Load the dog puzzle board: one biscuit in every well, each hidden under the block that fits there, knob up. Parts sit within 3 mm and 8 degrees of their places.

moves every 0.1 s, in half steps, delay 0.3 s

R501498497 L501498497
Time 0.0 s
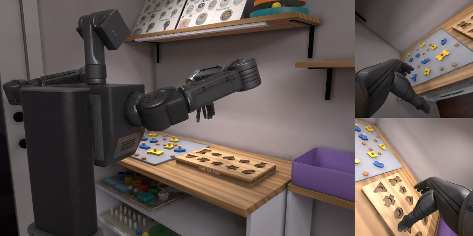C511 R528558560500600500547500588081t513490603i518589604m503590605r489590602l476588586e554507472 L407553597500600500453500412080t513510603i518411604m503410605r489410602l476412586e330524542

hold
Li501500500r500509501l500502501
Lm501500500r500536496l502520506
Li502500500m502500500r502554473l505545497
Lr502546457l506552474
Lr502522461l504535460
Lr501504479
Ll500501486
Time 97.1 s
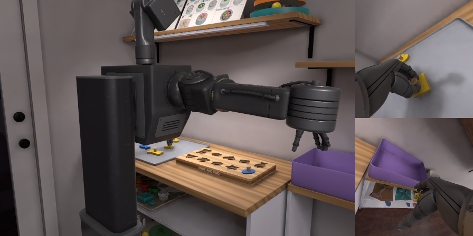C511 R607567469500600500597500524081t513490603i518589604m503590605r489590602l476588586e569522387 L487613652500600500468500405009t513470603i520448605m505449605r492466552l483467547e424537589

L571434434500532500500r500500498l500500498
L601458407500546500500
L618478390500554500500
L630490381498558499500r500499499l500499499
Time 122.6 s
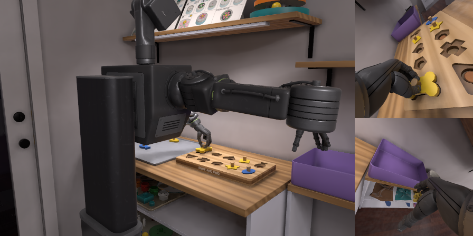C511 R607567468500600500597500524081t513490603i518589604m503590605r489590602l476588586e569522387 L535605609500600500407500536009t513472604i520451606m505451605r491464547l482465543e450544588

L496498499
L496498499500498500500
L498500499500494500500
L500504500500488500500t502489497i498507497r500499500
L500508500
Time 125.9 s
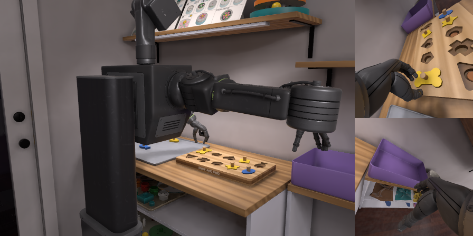C511 R607567468500600500597500524081t513490603i518589604m503590605r489590602l476588586e569522387 L529599617500600500401500512029t513481604i520440605m505440605r492466554l482467548e443542589

L350498602501398498500
L344498594500398500500
L338498589500398500500
L333498582500398500500
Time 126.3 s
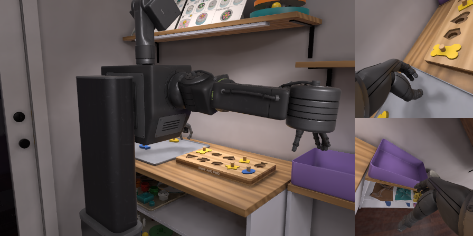C511 R607567469500600500597500524081t513490603i518589604m503590605r489590602l476588586e569522387 L507599635500600500408500460029t513481604i520440605m505440605r492466555l482467549e426537589

L328500573500398500500
L325498563501398498500e446476481
L323498556502398501500e456474484
L320498548502400501500e460478482
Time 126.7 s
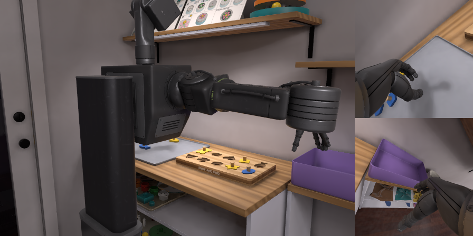C511 R607567469500600500597500524081t513490603i518589604m503590605r489590602l476588586e569522387 L481599649500600499445499417029t513481604i520440605m505440605r492466555l482467550e413533586

L316498540502400501500
L314498530502400501500
L316500521499402502500
L324500512499406502500
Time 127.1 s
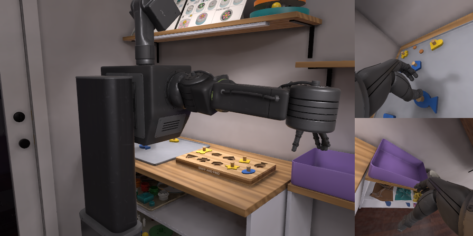C511 R607567469500600500597500524081t513490603i518589604m503590605r489590602l476588586e569522387 L453599658501600500498500400029t513481604i520440605m505440605r492466555l482467550e404529583

L336504504499412502500
L362516497500426503500
L393530494500442503500
L433540493499464502500
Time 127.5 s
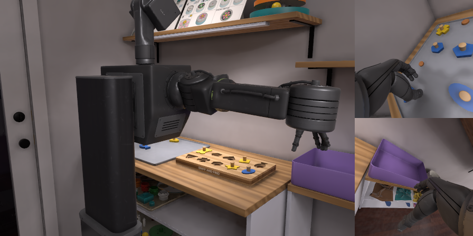C511 R607567469500600500597500524081t513490603i518589604m503590605r489590602l476588586e569522387 L423599662501600500549499413029t513481604i520440605m505440605r492466555l482467550e399527581

L465542495
L485530496500492500500
hold
hold
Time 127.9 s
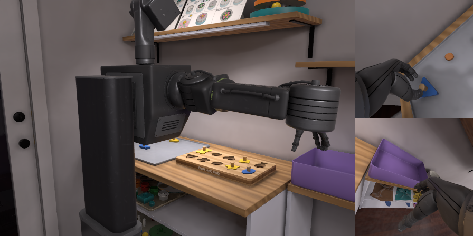C511 R607567469500600500597500524081t513490603i518589604m503590605r489590602l476588586e569522387 L407604662500600500574500432029t513481604i520440605m505440605r492466555l482467550e399528580

L500500497
hold
hold
L501514498
L501528498t500498500i500502500m500502500
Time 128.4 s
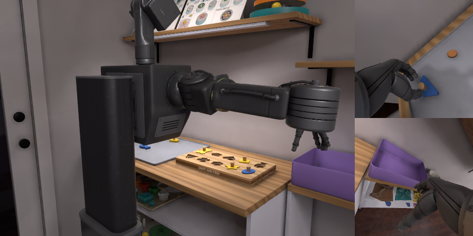C511 R607567469500600500597500524081t513490603i518589604m503590605r489590602l476588586e569522387 L405607662500600500575500434029t513481604i520440605m505440605r492466555l482467550e400530581

L500538497t500492500i500508500m500508500
L500536497t500489500i500511500m500511500
L500524497t500498500i500502500m500501500
Lt501494499i499502499m500502499r500500499l500500499
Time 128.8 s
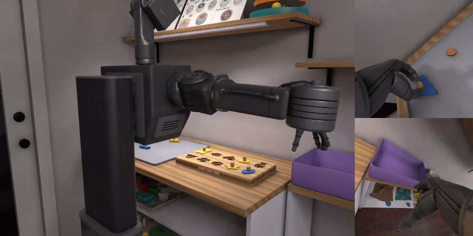C511 R607567469500600500597500524081t513490603i518589604m503590605r489590602l476588586e569522387 L406609662500600500575500434027t513480604i520441605m505441605r492466555l482467550e401531581

Lt500498500i500504500m500503500r500500501
Li500504500m500504500l501500500
Lt500502501i500499501m500504501r500500501
Lt500497499i499500499m500500499
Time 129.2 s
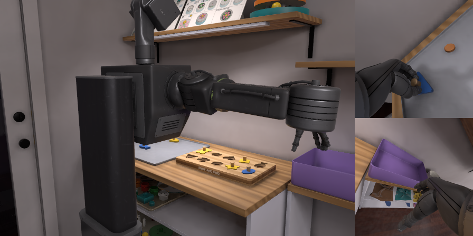C511 R607567469500600500597500524081t513490603i518589604m503590605r489590602l476588586e569522387 L406614662500600500575500434014t513473604i520447605m505446605r492466555l482467550e403534582

Lt501492498i499502499m500501499r500500498l500500499
Lt501490497i499504499l500500498
L498488499t500495498i500503499r500500497
L498470499t500495498i500504499m500502499l500500498
L505442497500504500500t500494498m500503498r500500498l501500498
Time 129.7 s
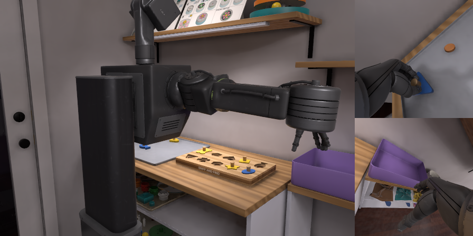C511 R607567469500600500597500524081t513490603i518589604m503590605r489590602l476588586e569522387 L406614662500600500575500434011t513472604i520448605m505449605r492466556l482467550e403534582

L518414491500508500500m500503499r500500498
L546402479500524500500r500500498l501500498
L588406463500544500500t501492498i499504499m500503499r500500498l500500498
L627430444500564500500t501491497i499505498m500504498r500500498
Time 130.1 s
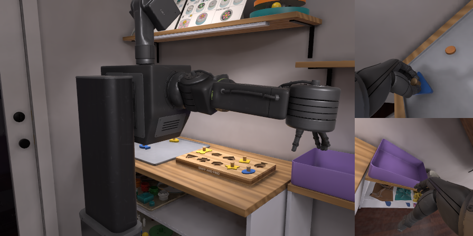C511 R607567469500600500597500524081t513490603i518589604m503590605r489590602l476588586e569522387 L406610662500600500575500433010t513471604i520449605m505449605r492466553l482467547e402532581

L658456429500580500500t502490497i499506498m500505498r500500498l500500498
L673478417500588500500r500500498
L678492408498592499500r500499498l500499499
L675498401498594499500t501490497
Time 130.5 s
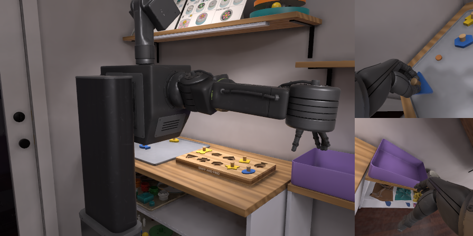C511 R607567469500600500597500524081t513490603i518589604m503590605r489590602l476588586e569521387 L417596658500600500560500420009t513471604i520449605m505449605r492466550l482467545e395524578

L675498396498596499500
L672498390498596499500
L670500386498598499500e529516521
L666500381498598499500r500499499l500499499
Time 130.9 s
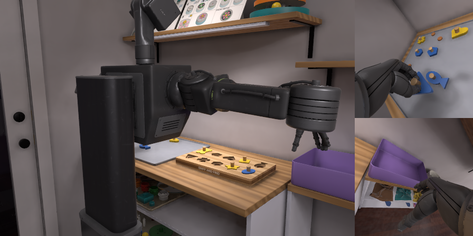C511 R607567469500600500597500524081t513490603i518589604m503590605r489590602l476588586e569521388 L445593644499600501515501401009t513471604i520449605m505449604r492466548l482466544e393522576

L663500378498598499500
L657500373498600499500
L654500368498602499500
L647500367498600499500
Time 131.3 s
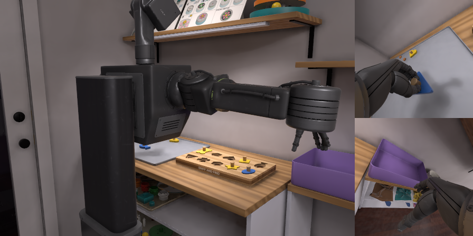C511 R607567469500600500597500524081t513490603i518589604m503590605r489590602l476588586e569521388 L473593627499600501462500407009t513471604i520449605m505449605r492465548l482466543e397525579

L637502372498596499500
L616516388498582499500
L590538411498566499500
L558552439500544497500
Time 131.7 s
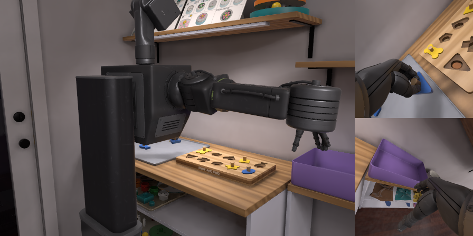C511 R607567469500600500597500524081t513490603i518589604m503590605r489590602l476588586e569521387 L498593606499600500419499441009t513471604i520449605m505449605r492465547l482465543e407530584

L529554465500524497500e537524505
L511546483
L502530494
L498518499
